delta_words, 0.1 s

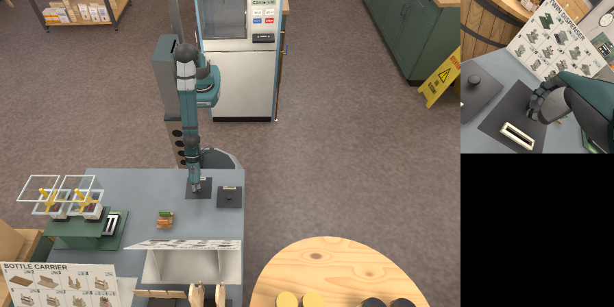R -210 1191 806, 0 100 0, -4 0 -100, 18, tips 15 30 124, 24 62 126, 6 63 125. Base. Camera 2067, -4 76 64, 100 5 0

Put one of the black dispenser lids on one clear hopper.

R left 2 up 19 near 12 tipaway 0 close 15t502512497i499492498m500496499
